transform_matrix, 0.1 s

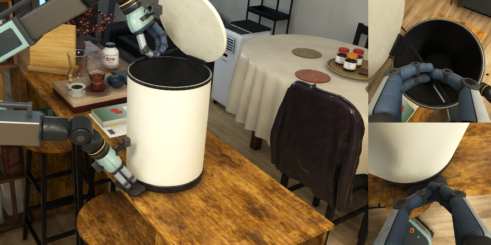R 625 114 35, 44 37 -81, 66 -75 1, 0, tips 0 -3 145, 12 5 147, -12 7 144. L 671 255 388, 55 4 -84, -21 -96 -18, 0, tips 0 9 130, 12 -2 130, -12 -6 131. Camera 966 -1060 864, -14 88 -46, 98 19 6
right matrix: 0.608 0.659 0.443 0.625 0.542 -0.752 0.375 0.114 0.580 0.012 -0.814 0.035; gripper: 0.000; thumb: 0.000 -0.003 0.145; index: 0.012 0.005 0.147; middle: -0.012 0.007 0.144
left matrix: 0.810 -0.207 0.548 0.671 -0.272 -0.961 0.040 0.255 0.519 -0.182 -0.835 0.388; gripper: 0.000; thumb: 0.000 0.009 0.130; index: 0.012 -0.002 0.130; middle: -0.012 -0.006 0.131

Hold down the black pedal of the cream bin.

right matrix: 0.616 0.659 0.431 0.623 0.541 -0.752 0.377 0.116 0.573 0.001 -0.820 0.026; thumb: 0.000 -0.002 0.144; index: 0.012 0.002 0.145; middle: -0.012 0.008 0.146
left matrix: 0.843 -0.123 0.524 0.700 -0.178 -0.982 0.056 0.245 0.508 -0.141 -0.850 0.377; thumb: 0.000 0.007 0.129; index: 0.012 -0.002 0.129; middle: -0.012 -0.001 0.128
